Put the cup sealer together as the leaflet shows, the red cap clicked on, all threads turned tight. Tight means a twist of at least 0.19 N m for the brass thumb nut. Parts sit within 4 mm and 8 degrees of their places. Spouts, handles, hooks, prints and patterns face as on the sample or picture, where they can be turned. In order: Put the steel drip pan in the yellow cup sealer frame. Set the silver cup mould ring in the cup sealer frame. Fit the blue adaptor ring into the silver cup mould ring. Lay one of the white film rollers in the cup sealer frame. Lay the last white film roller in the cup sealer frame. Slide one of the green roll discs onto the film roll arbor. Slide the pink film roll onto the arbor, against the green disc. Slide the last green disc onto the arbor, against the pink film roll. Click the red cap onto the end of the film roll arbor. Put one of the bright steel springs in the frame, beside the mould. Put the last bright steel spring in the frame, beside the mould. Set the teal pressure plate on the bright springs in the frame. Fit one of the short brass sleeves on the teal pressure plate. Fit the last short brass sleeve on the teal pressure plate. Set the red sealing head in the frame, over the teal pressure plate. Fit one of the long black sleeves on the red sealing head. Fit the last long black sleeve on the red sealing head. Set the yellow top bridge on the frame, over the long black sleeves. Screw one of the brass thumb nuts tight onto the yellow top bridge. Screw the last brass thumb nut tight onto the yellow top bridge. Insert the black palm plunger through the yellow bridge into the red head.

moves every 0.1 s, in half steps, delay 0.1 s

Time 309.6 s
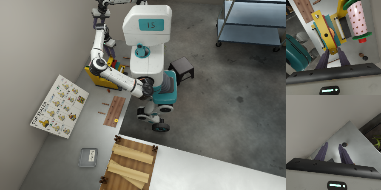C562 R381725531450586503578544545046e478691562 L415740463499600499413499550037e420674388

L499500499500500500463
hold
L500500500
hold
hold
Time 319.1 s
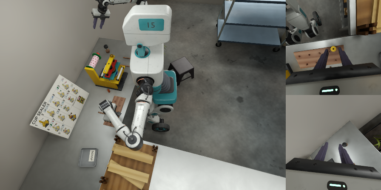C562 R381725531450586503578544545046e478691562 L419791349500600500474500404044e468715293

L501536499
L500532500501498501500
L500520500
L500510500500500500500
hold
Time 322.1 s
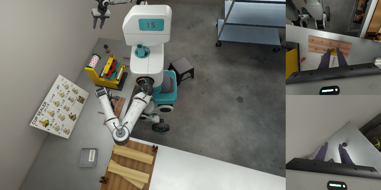C562 R381725531450586503578544545046e478691562 L416773367500600499513499401026e449702300

L489446559501464499500
L489448559501464499500
L489448562501464501500
L489450562501464501500
L489450562500464500500
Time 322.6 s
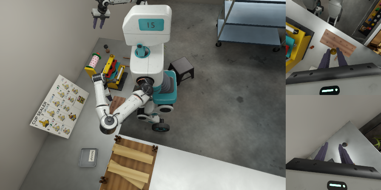C562 R381725531450586503578544545046e478691562 L414760383500600500543500410026e438692310

L487452563501464499500e471450557
L487452563501464499500
L487452563501464501500
L487454563501464501500
L487454566500464500500
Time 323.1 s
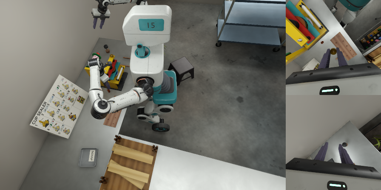C562 R381725531450586503578544545046e478691562 L410745402500600500573500432026e429677329

L487456566500466500500
L487456566501466501500
L487456566501464501500
L487460566500464500500
L486468564500466500500
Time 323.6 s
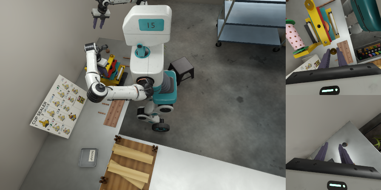C562 R381725531450586503578544545046e478691562 L407733420500600499592499461026e426667348

L488480557501470501500
L494500535503482500500
L499516511
L499516499
hold
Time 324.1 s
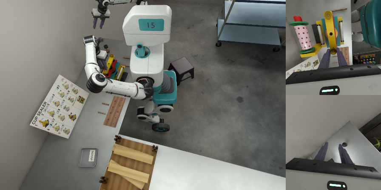C562 R381725531450586503578544545046e478691562 L406733428501600500597500474026e426665356

hold
hold
hold
hold
hold
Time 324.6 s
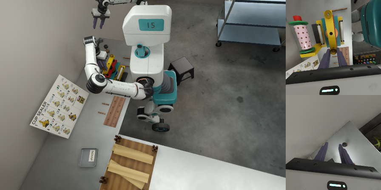C562 R381725531450586503578544545046e478691562 L405733428501600500597500474026e425666356

hold
hold
hold
L501504501
L503510503499500501500
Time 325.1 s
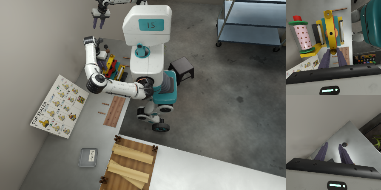C562 R381725531450586503578544545046e478691562 L405733428501600500597500474026e425666356

L501514501
L500514500
L500514500
L500512500
L500512500
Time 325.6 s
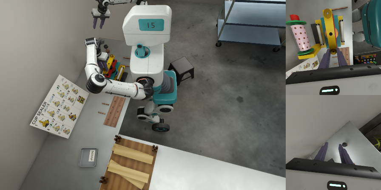C562 R381725531450586503578544545046e478691562 L406737429500600500597500474026e425667356

L500510500
L500506500
hold
hold
hold
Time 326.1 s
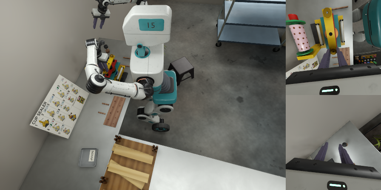C562 R381725531450586503578544545046e478691562 L406738428500600500597500474026e424667356

hold
L500502500500530500500
L500502500500562500500
L500502500500586500500e483520494
L500502500500600500500
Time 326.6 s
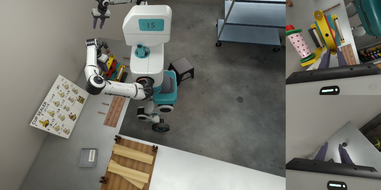C562 R381725531450586503578544545046e478691562 L406738428500600500584500446026e423669355

L499502501501606499500
L499502501501608499500
L499502501500608500500
L499502501500608500500
L500502503501608499500
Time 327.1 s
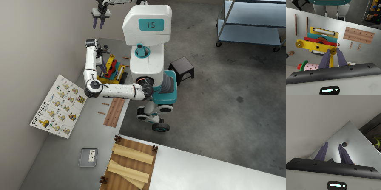C562 R381725530450586503578544545046e478691562 L406738428500600500489500401026e416679354

L500502503501608499500e486526502
L500502503500608500500
L498502504500608500500
L498502504501608499500
L498502504501608499500
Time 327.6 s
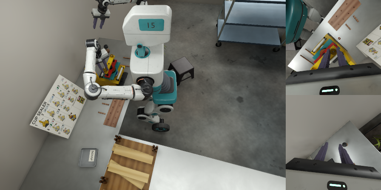C562 R381725530450586503578544545046e478691562 L406738428500600500409500458026e412686355

L501502504501610499500e494512503
L501502504501610499500e500500500
L501502504501608499500e499504501
L501502504501608499500e500500500
L501504504501608499500
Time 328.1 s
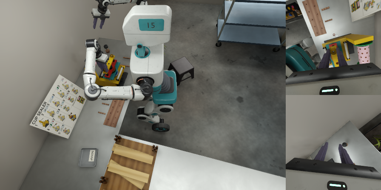C562 R381725531450586503578544545046e478691562 L406738428500600500417500556026e411687355

L501504504501608499500e500498500
L501504504501608499500
L503504503500608500500e500500503
L503504503500610500500e501498501
L503504503501610499500e499504501
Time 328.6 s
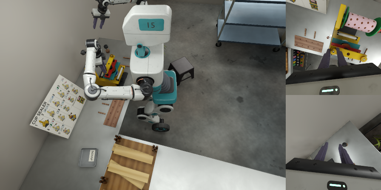C562 R381725531450586503578544545046e478691562 L405739428500600500505500600026e411688355

L503504503499608499500e500500500
L503504503500606500500
L501504501500592500500e494514503
L501504501499574499500
L501502501500542500500
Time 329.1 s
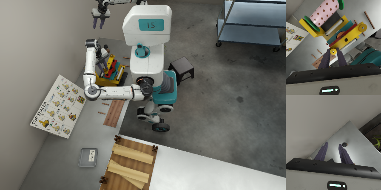C562 R381725531450586503578544545046e478691562 L406739428500600500581500558026e410690356

L501502501500514500500
hold
hold
hold
hold
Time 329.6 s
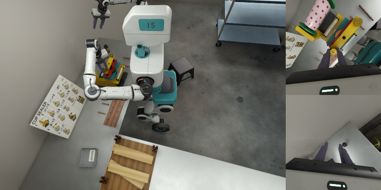C562 R381725531450586503578544545046e478691562 L406739428500600500585500553026e410690356

hold
L501504501500500500511
hold
hold
hold
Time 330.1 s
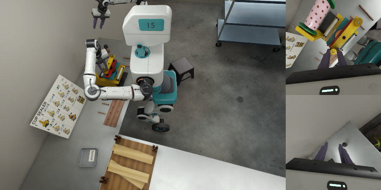C562 R381725531450586503578544545046e478691562 L406739429500600500585500553037e410691356

hold
hold
L500498500500484500500
L500498500500456500500
L500500500500426500500
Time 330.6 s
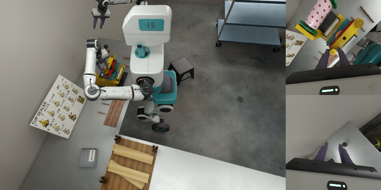C562 R381725531450586503578544545046e478691562 L406739429500600500579500561037e410690356

L500500500500406500500e512474495
L500500500500396500500
L500500500500392500500
L500500500501390499500e514474495
L499498499501390499500
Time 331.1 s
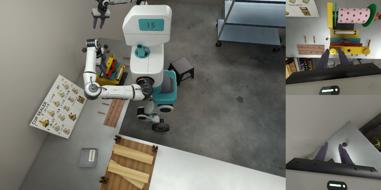C562 R381725531450586503578544545046e478691562 L406739429500600500499500600037e413684355

L500498497500392500500
L500500500500392500500e517470501
L501500501500392500500
L500500500500392500500
L500500500500392500500e520468501
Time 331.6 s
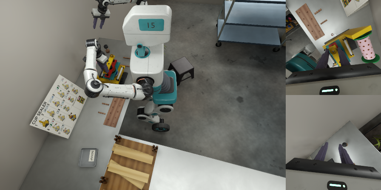C562 R381725531450586503578544545046e478691562 L406739429500600500409500541037e418675355

L500500500500392500500
L500500500500392500500
L500500500500392500500e525468504
L500498500500390500500
L500498500500390500500
